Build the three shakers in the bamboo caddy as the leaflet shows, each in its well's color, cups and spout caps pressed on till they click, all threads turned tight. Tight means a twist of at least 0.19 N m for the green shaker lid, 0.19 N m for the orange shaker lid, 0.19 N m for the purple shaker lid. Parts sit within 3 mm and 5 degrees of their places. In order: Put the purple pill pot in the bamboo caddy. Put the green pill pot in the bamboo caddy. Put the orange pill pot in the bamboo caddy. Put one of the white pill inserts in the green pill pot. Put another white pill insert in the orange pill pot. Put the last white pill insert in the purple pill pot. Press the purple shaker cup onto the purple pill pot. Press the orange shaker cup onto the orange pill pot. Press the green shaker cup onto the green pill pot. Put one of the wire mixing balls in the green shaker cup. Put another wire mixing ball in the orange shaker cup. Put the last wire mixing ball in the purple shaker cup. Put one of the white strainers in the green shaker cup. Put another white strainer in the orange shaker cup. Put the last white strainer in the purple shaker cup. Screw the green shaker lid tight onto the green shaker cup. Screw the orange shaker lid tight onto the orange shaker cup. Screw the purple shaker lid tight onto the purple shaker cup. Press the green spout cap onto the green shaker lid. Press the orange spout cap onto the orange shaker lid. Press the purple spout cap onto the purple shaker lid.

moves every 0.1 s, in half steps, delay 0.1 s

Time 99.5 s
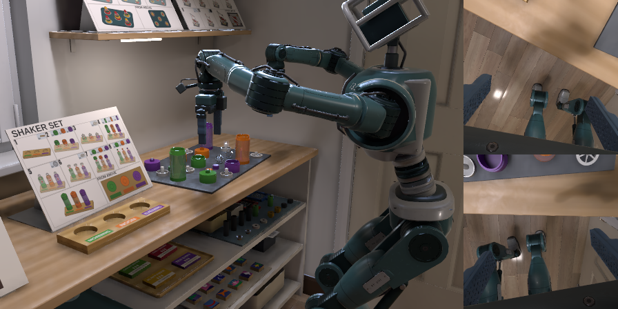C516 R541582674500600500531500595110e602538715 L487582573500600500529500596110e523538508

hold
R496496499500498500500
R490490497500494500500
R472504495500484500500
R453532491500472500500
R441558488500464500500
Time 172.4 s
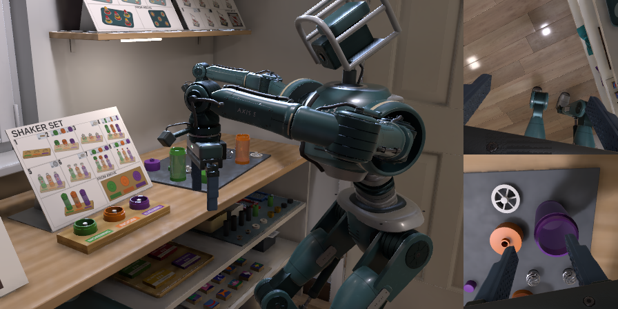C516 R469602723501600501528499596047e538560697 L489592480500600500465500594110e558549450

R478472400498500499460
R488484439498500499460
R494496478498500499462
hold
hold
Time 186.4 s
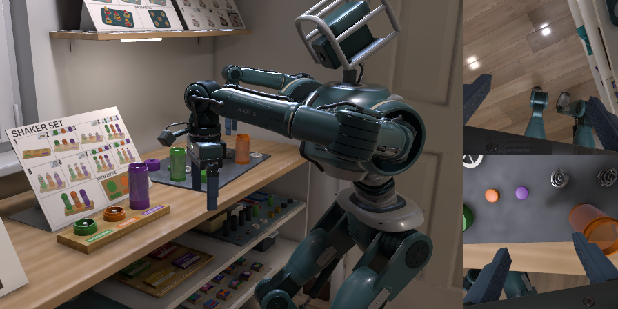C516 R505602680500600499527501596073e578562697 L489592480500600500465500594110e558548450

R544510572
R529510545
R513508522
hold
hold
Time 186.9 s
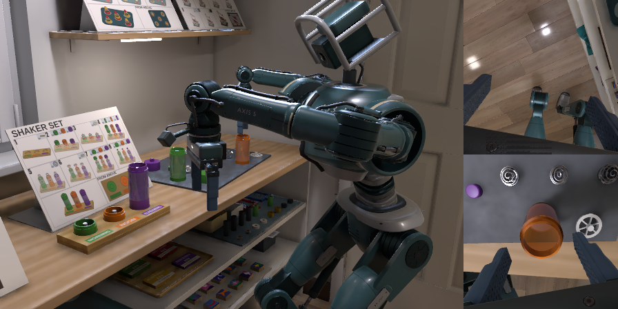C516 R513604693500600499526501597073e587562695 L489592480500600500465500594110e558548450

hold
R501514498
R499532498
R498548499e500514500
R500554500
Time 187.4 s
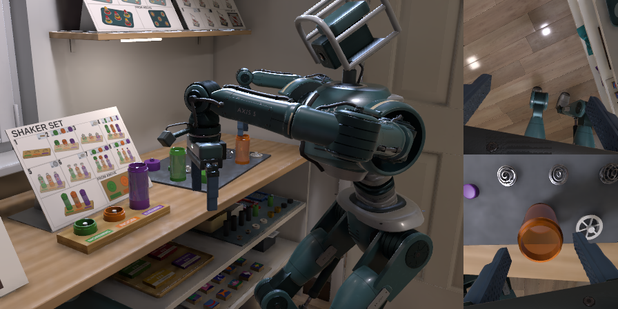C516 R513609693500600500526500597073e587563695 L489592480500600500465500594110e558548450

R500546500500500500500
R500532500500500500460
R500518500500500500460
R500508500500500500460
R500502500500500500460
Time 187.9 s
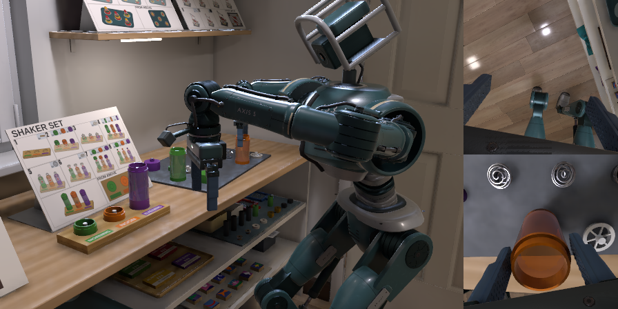C516 R513618693500600500526500597058e587564694 L489592480500600500465500594110e558548450

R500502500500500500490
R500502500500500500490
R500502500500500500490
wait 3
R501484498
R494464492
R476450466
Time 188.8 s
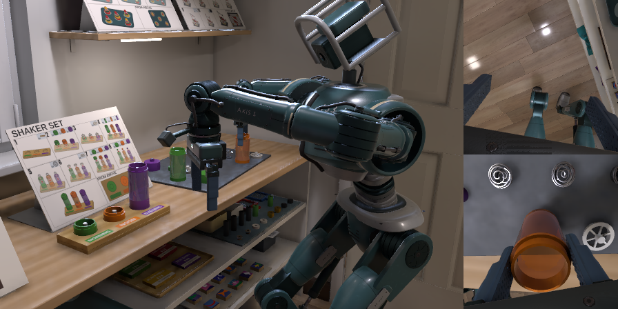C516 R512614693500600500526500597057e587563695 L489592480500600500465500594110e558548450

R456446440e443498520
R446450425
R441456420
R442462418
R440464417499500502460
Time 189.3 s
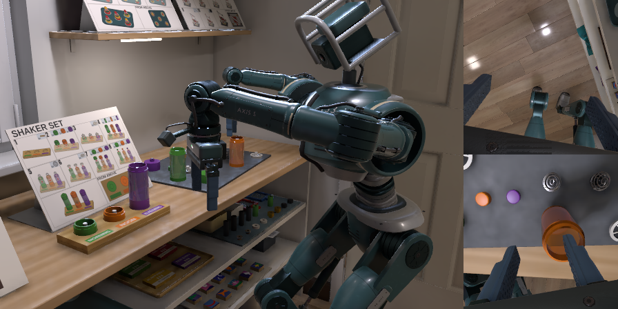C516 R500603676500600500526500597048e572562699 L489591480500600500465500594110e558548451

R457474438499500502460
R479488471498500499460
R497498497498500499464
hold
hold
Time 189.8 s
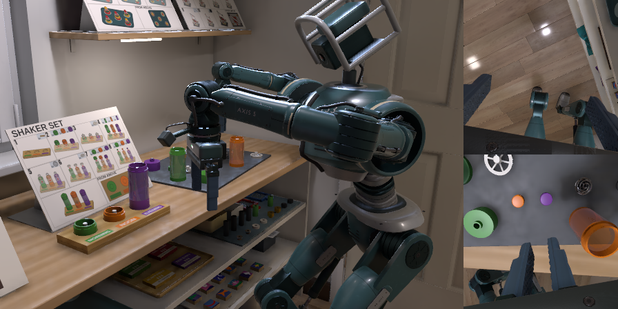C516 R493598666500600500526500597009e557562700 L489591480500600500465500594110e558548451

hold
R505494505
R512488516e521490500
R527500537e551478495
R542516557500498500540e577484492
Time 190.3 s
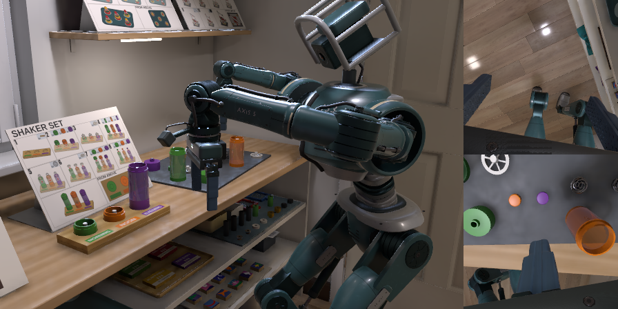C516 R496597669500600500526500597000e562559700 L489592480500600500465500594110e558548450

R552524568500498500540
R550526566500498500540
R538524550502498501540
R523518531502500501540
R509510513501500498540
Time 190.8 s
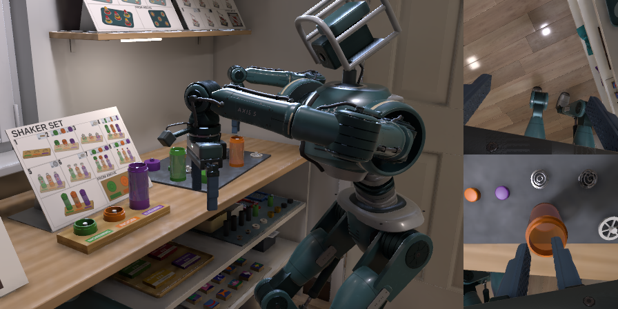C516 R507603684500600500524500597034e580559697 L489592480500600500465500594110e558548450

R503504503501500498540
R500500500500500500537
hold
R500500500
hold
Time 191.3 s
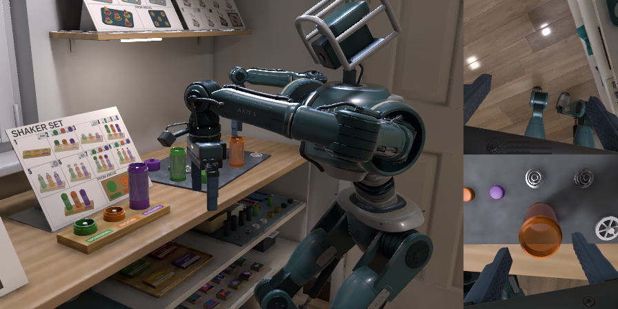C516 R507604684500600500525500597079e580559697 L489592480500600500465500594110e558548450

hold
R500516500
R500532500
R500548500
R500554500e500508500
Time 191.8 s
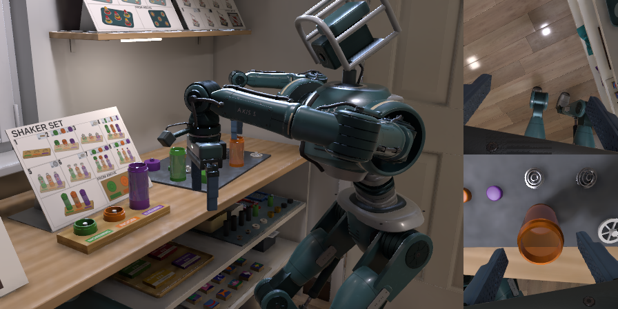C516 R507610684500600500525500597080e581559696 L489592480500600500465500594110e558548450

R500548500e502510501
R500534500500500500460
R502518501500500500460
R500508500500500500460
R500502500502500501460
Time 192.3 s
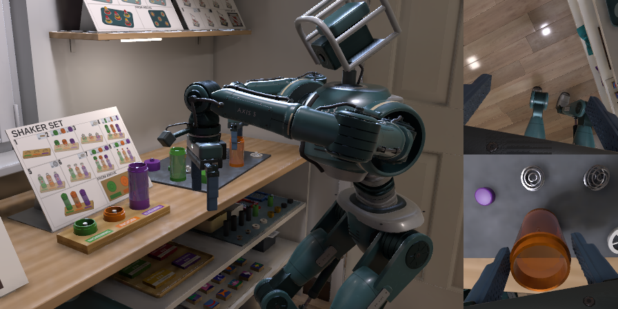C516 R507618684500600500525500597060e581560697 L489592480500600500465500594110e558548451

R500500500500500500460
R500500500500500500490
R500500500500500500490
R500500500500500500490
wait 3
R499480498
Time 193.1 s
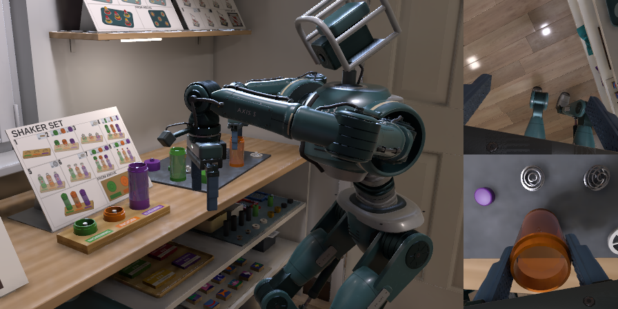C516 R507618684500600500525500597057e581560697 L489592480500600500465500594110e558548451

R492460492
R474446466
R454442440
R445444423e408508518
R442448418
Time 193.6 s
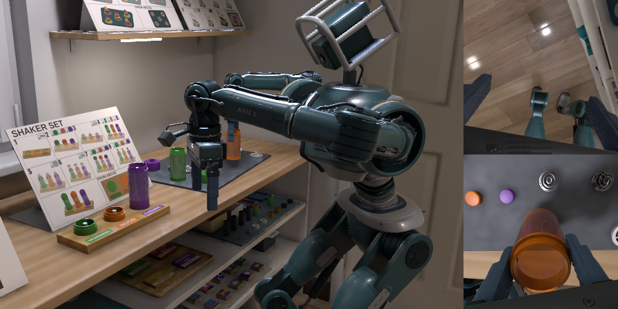C516 R500606675500600500525500597057e568559699 L489592480500600500465500594110e558548451

R440452417
R438456417
R438456417
R439456419
R449462430
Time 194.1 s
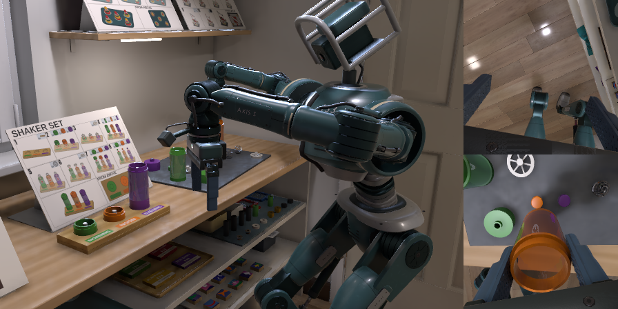C516 R485594653500600500525500597057e536563697 L489592480500600500465500594110e558548450

R459470445
R465474453
R462472448e434492467 Le500502500
R456468440e434472459
R451462437501500502500e434462455
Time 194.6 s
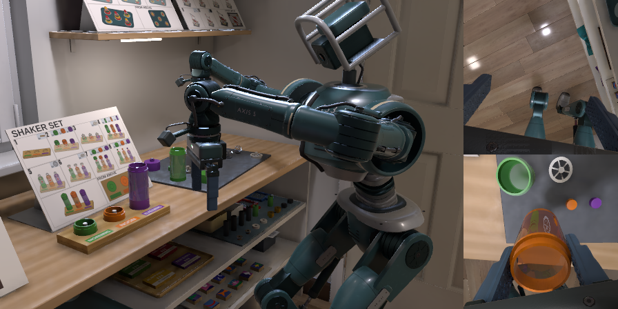C516 R474586638501600500525500597057e516562687 L489592480500600500465500594110e558549450

R459470445e445470458
R469480460e465476470
R483488479e483488485
hold
hold
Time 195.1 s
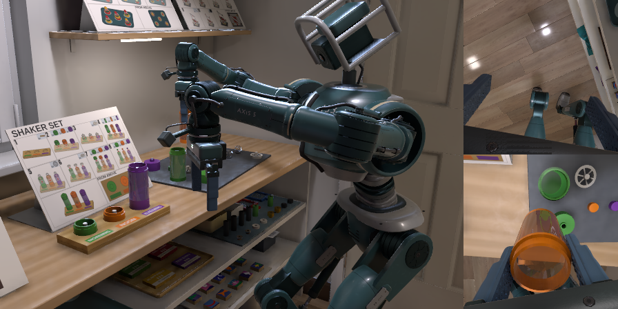C516 R466580627500600500525500597057e507557680 L489592480500600500465500594110e558549450

hold
hold
hold
B503502503
B513509511
B526518522
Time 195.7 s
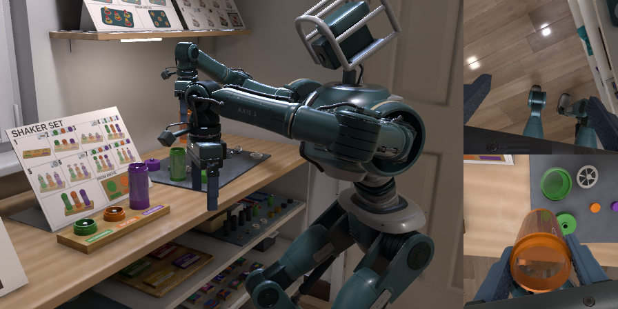C516 R464580625500600500523500597057e505557678 L490591477500600500464500593110e558549448

B536526531
B541529535
B539528533
B532523528
B521515518
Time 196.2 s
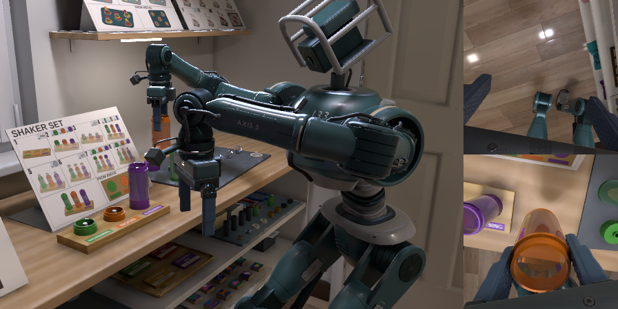C516 R446580589500600501512499599057e480557647 L488592446500600500454500589110e559549426

hold
hold
hold
hold
hold
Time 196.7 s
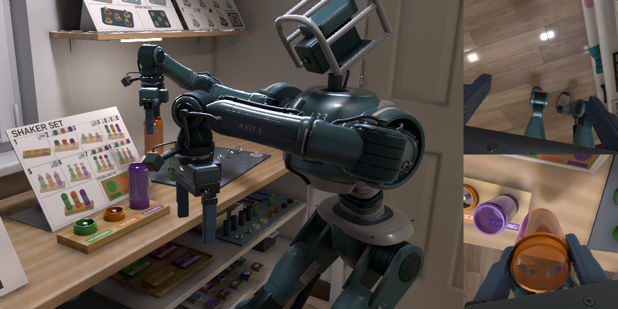C516 R445580586500600500511500599057e478557644 L488592443500600500453500588110e560549423

hold
hold
R492494483
R481488464
R465484439e465468447
R454480419e465446432
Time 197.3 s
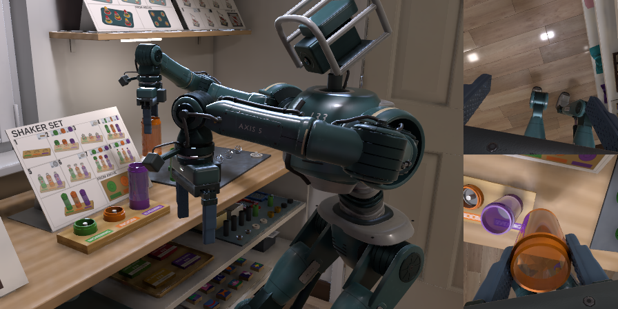C516 R442578581500600500511500599057e474554637 L488592443500600500453500588110e560549423

R449480407e466440420
R447486405e466454412
R449506407e467476410
R452528412e471496417
R459560429e476514437
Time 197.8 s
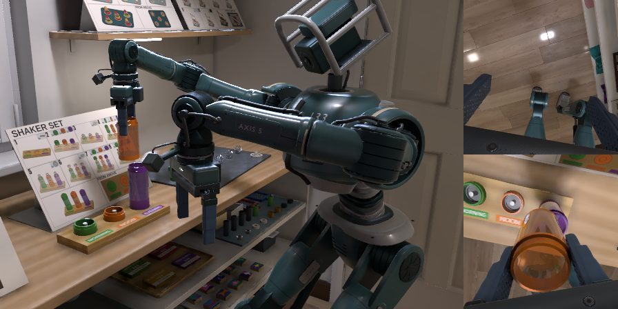C516 R429576557501600500511499599057e465545615 L488592443500600500453500588110e560549423

R469584446e481526457
R480600466
R487602478
R495582488
R499556496
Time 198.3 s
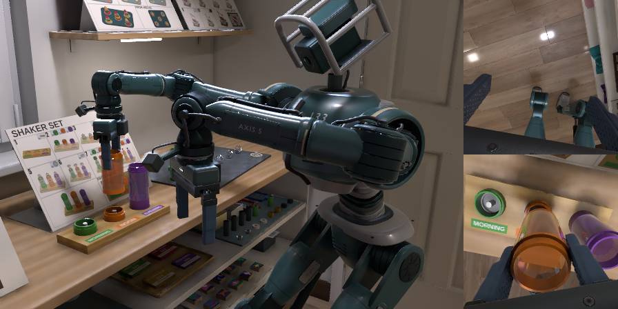C516 R423597546500600501511499599057e462552608 L488592443500600500453500588110e560549423

R500528500
hold
hold
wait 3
R501500502
hold
